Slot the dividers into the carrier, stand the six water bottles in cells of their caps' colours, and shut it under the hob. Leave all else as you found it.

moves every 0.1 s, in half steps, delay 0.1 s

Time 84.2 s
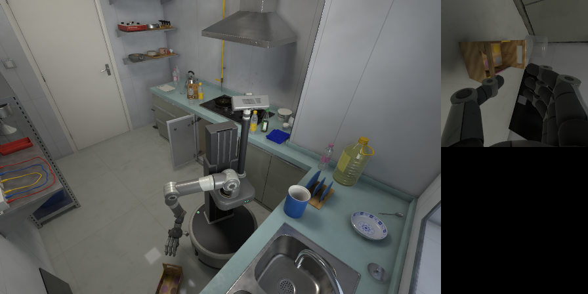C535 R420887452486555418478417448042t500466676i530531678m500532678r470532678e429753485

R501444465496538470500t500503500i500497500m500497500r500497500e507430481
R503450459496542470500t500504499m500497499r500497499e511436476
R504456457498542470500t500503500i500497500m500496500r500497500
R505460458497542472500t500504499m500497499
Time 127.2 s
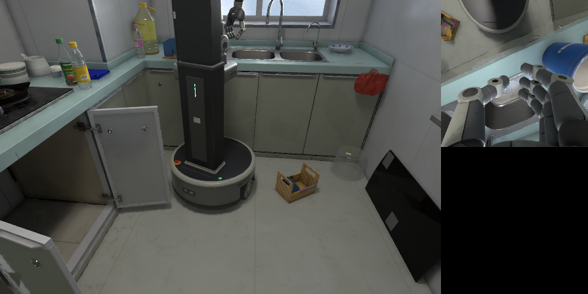C532 R518559712488599507413486547019t500478676i530520678m500520678r470520678e487462621

R436468532500460500500
R436472532500460503500
R435474534500458503500
R434478532501458502500
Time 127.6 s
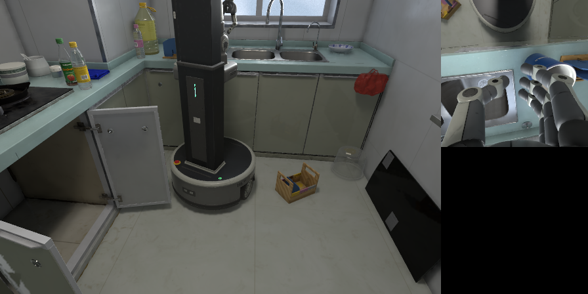C532 R503552719487599503402486517019t500478676i530520678m500520678r470520678e489462625

R434482532501458502500
R434484532500458500500
R432488533498460501500
R430492534500460503500
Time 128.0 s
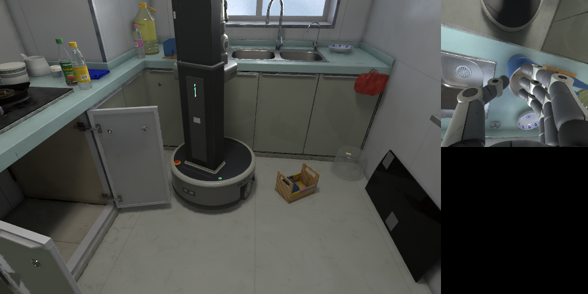C532 R488548726487599498402486484019t500478676i530520678m500520678r470520678e491462632

R430494534501458502500
R428498534501458502500
R428500534501458502500
R428504534500460500500
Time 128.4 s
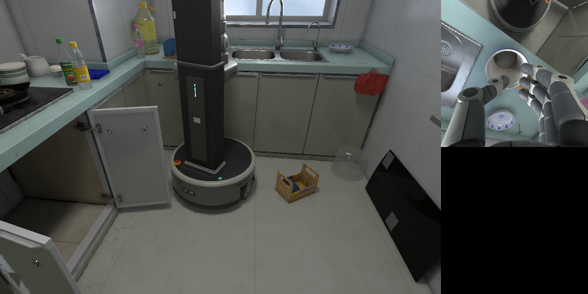C532 R472547734487599493412485454019t500478676i530520678m500520678r470520678e493464643

R425506534500460500500
R422510533500458503500
R424514532501458502500
R422516531501458502500
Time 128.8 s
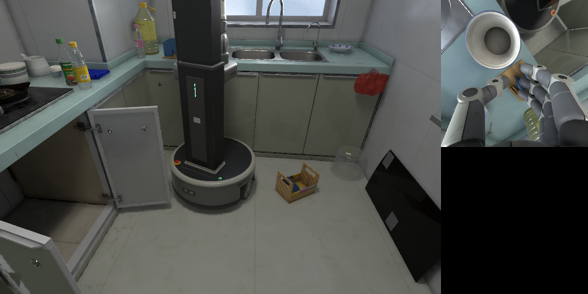C532 R455549741490599489432485428019t500477676i530520678m500520678r470520678e493468658

R418518529501460502500
R417522530500460500500
R415526528500458500500
R417534524501460502500
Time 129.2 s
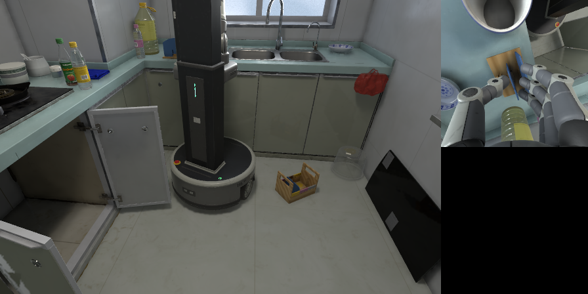C532 R437553748494599485459484410019t500477676i530520678m500520678r470520678e489476674

R425538521501466502500
R446536515501474502500
R466534509501484502500
R487520503501494502500
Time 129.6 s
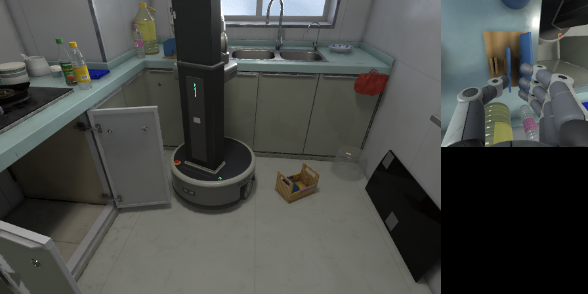C532 R422562752497599484481484403019t500477676i530520678m500520678r470520678e483483684

hold
hold
hold
R501520502
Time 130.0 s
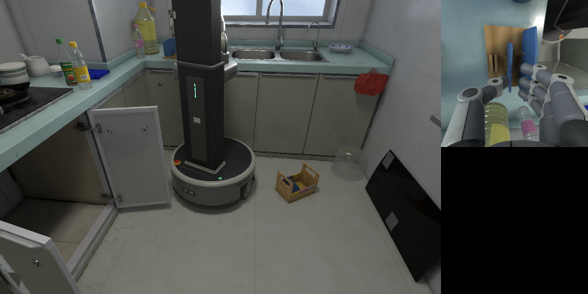C532 R421563752497599484483484403019t500478676i530520678m500520678r470520678e483483685

R501540502
R501546502
R500542500
R500536500
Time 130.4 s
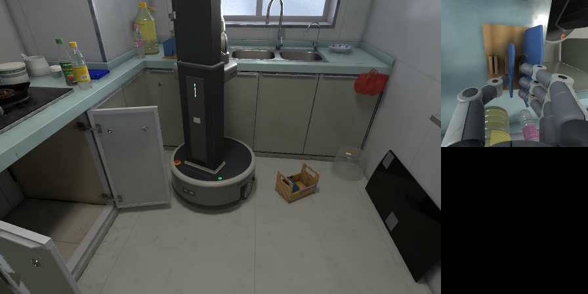C532 R421570752497599484483484403019t500477676i530520678m500520678r470520678e483485686

R500530500
R500518500
hold
hold
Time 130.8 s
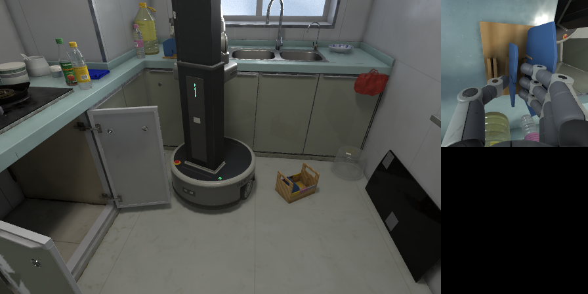C532 R421577752497599484482484403019t500478676i530520678m500520678r470520678e483486688

Rt500504500i500497500m500495500r500496500
Ri500496500
Rt500504500i500496500m500494500r500495500
Rt500504500i500496500m500494499r500495500
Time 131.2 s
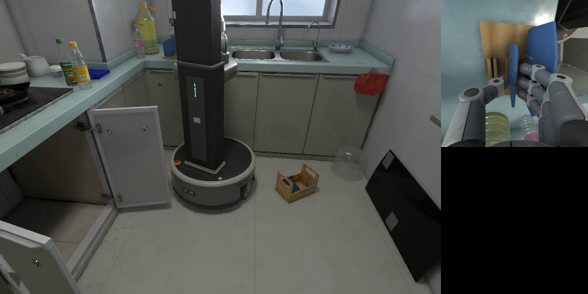C532 R421577752497599485482484403011t500481676i530517678m500516678r470516678e483486688

Rt500504500i500496500m500494499r500495500
Rt500504500i500496500m500495500r500495500
Rt500504500i500496500m500496500r500495500
Rt500501500i500496500m500499500r500495500
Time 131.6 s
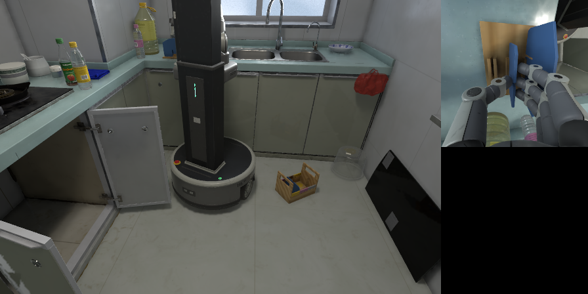C532 R421577752497599485483484403002t500485676i530512678m500510678r470511678e483486688

Rt500499500i500496500m500501500r500499500
Ri500496500
Rt500506498i500499499m500497499r500497499
Rt500516493i500495497m500491496r500492496
Rt500524488i500490495m500487494r500487494
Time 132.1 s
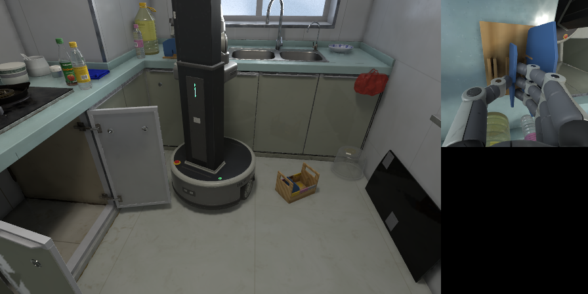C532 R421577752497599485483484403003t500484676i530510678m500510678r470510678e483486688

Rt500524488i500488495m500487495r500487494
R502496499
R502484499i500488495
R500470500
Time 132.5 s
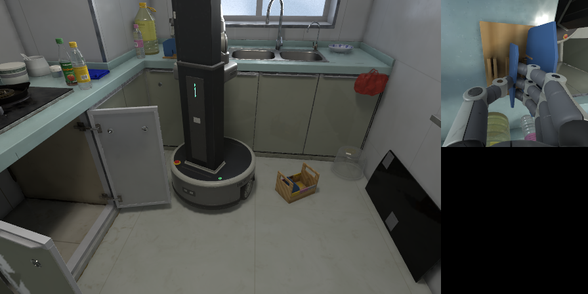C532 R421577752497599485483484403000t500487675i530509677m500509678r470508677e483486687

R500460500
R500456500
R504452502500502500500
R508452504500504500500
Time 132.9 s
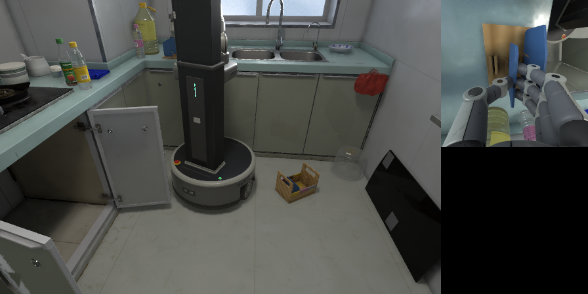C532 R421569752497599485483485403000t500487675i530509677m500508678r470508677e483484686

R507468502
hold
hold
hold
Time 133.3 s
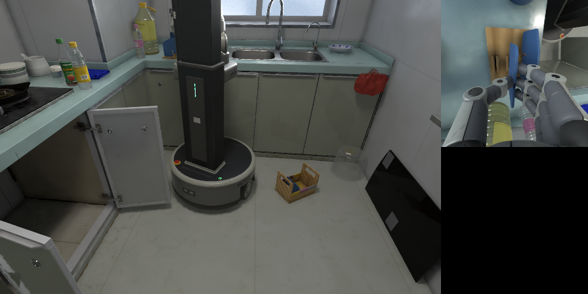C532 R422562753497599485481485403000t500487675i530509677m500508678r470508677e483483684

hold
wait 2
R500500497
hold
hold
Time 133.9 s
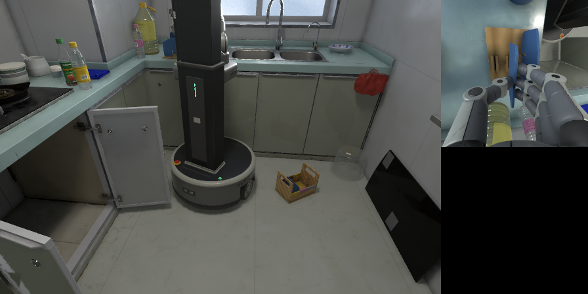C532 R422562752497599485481484403000t500487675i530509677m500508678r470508677e483483684

hold
R521456511499510498500
R547414521499520498500
R570404524500528500500
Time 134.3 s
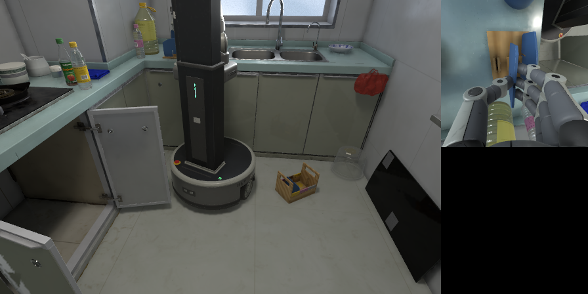C532 R427553755496599485474484405000t500487675i530509677m500508678r470508677e484482683

R583414524500534500500
R594424523500538500500t500522489m500487494
R603434518500540500500
R608444511499540498500
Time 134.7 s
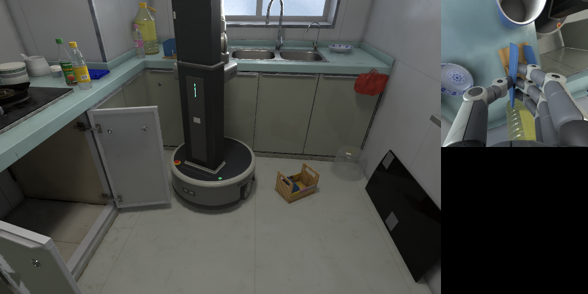C532 R447536760492599487448485416000t500487675i530509677m500508678r470508677e491478678

R609454503499542498500
R609464493500542500500
R612472483500542500500
R610482475499542498500
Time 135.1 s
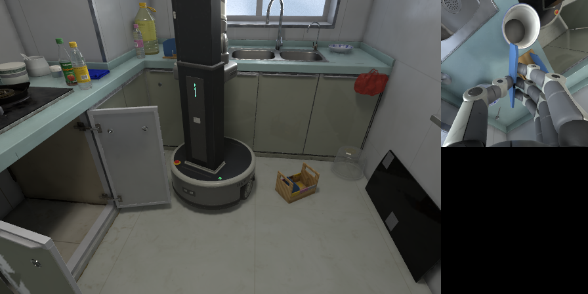C532 R469528760488599490426484434000t500487675i530509677m500508678r470508677e496475672

R608490469499542498500
R606500457500542500500
R603508447500542500500
R599516435499542498500
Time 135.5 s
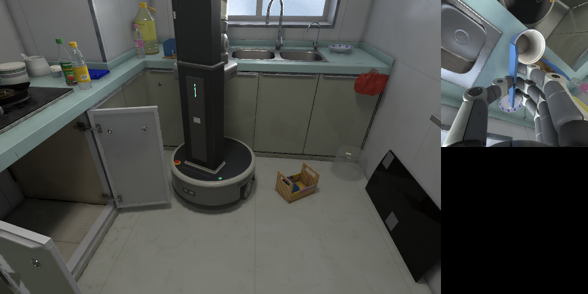C532 R493527752485599495409484462000t500487675i530509677m500508678r470508677e501469659

R594524429499542498500
R589532422500542500500
R584538419500542500500
R576544415497542500500
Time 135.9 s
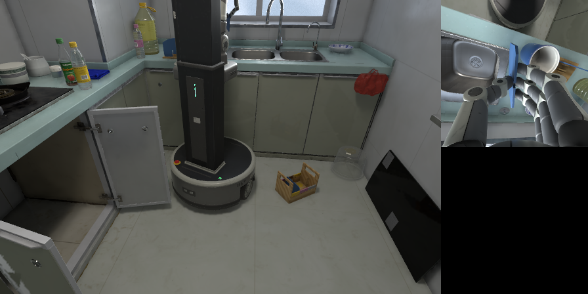C532 R514533735484599500401484494000t500487675i530509677m500508678r470508677e499464642

R572550413497542500500
R566556412499542498500
R562558413499542498500
R557560414499542498500
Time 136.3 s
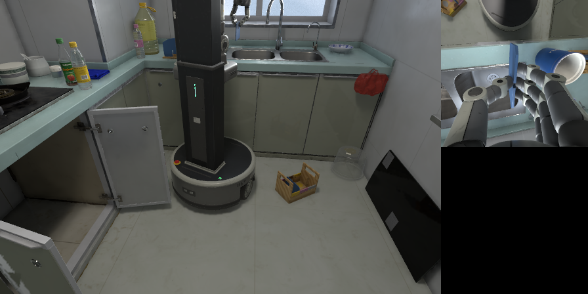C532 R530545716484599505405484527000t500487675i530509677m500508678r470508677e493462629

R556564415499542498500
R554564420499542498500
R553564425500542500500
R555566431500542500500
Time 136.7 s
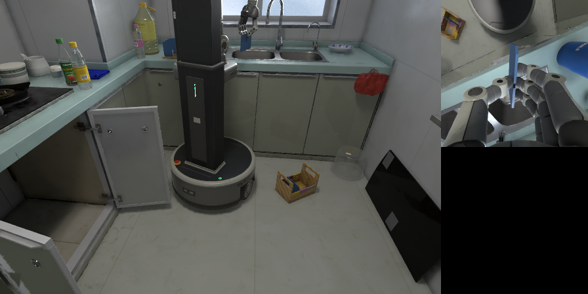C532 R543559698487599510419484557000t500487675i530509677m500508678r470508677e488462622

R558566434499542498500
R559564436499542498500
R561564439499542498500
R567564442499542498500
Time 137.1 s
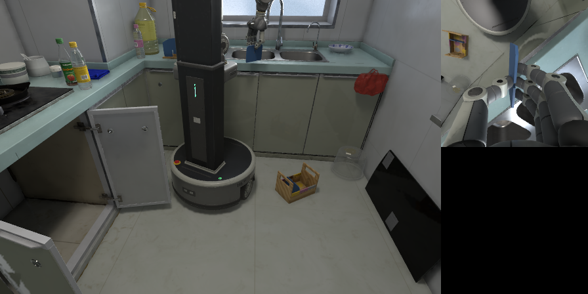C532 R558576682491599514446483582000t500487675i530509677m500508678r470508677e492462623

R569564443499542498500
R573566440499542498500
R575566441500542497500
R579566438500542497500
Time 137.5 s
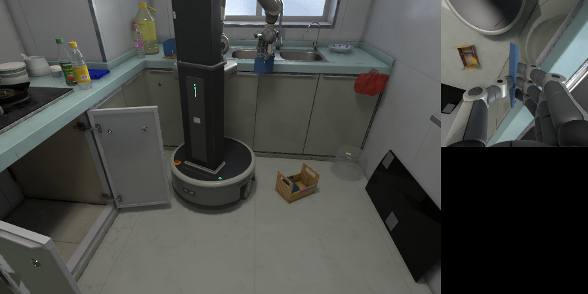C532 R572589670495599516472483594000t500487675i530509677m500508678r470508677e500462628

R579568435499542498500
R579568435499540498500
R578568434500540497500
R575570431500540497500
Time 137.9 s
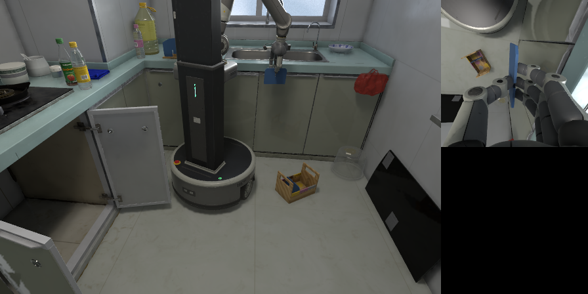C532 R591607654501599516507483598000t500487675i530509677m500508678r470508677e522468635

R572572430499538498500
R571572432499538498500
R570574430500538497500
R567576430500536497500
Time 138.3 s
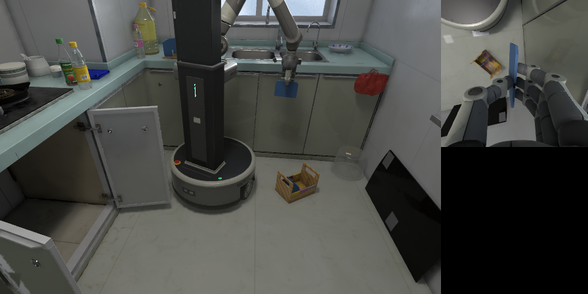C532 R607623638505599515536484592000t500487675i530509677m500508678r470508677e543477636

R562578431500536497500
R558582431500536497500
R556586433500534497500
R555588434500534497500
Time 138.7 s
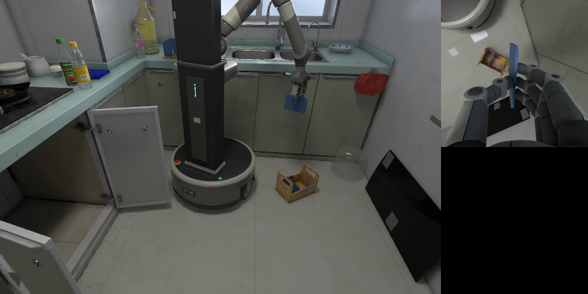C532 R620642622510599513560484578000t500487675i530509677m500508678r470508677e561492631

R552590436499532498500
R547594437499530498500
R545598441500530497500
R539602446500526497500
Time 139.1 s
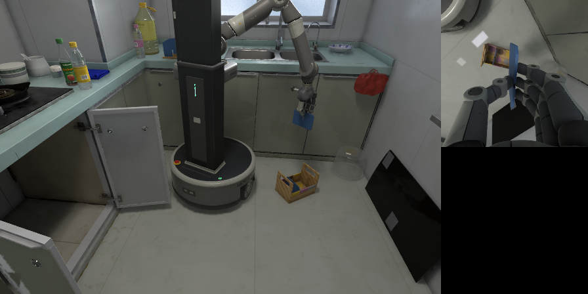C532 R629660609512599510576484564000t500487675i530509677m500508678r470508677e573505625

R536606452500524497500
R532610460500520497500i500488494m500486493r500488495
R527614466500518497500e533606471
R521612478500514497500e525604477
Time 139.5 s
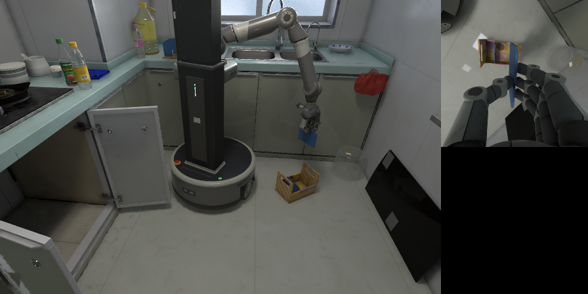C532 R637688596514599508587484547000t500487675i530509677m500508677r470508678e585534616

R514604486500508497500e516594475
R511580494500504497500e509574483
R507554499e504550489
R505526503500500497500e501524492
